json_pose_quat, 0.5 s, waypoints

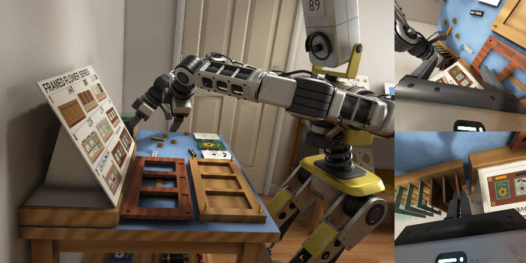R 637 -296 83, 56 -11 -82, 19 98 0, 4. L 534 -108 191, -2 -71 -71, 2 71 -71, 98. Base. Camera 783 739 403, -36 -89 -28, -93 34 10
{"right": {"position": [0.637, -0.296, 0.083], "rotation": [0.300, 0.091, 0.949, -0.028], "gripper": 0.004}, "left": {"position": [0.534, -0.108, 0.191], "rotation": [0.005, -0.015, -0.924, 0.382], "gripper": 0.098}, "base": [0.000, 0.000, 0.000]}

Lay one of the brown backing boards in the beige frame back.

{"right": {"position": [0.579, -0.283, 0.124], "rotation": [0.299, 0.093, 0.949, -0.022], "gripper": 0.000}, "left": {"position": [0.534, -0.115, 0.185]}}
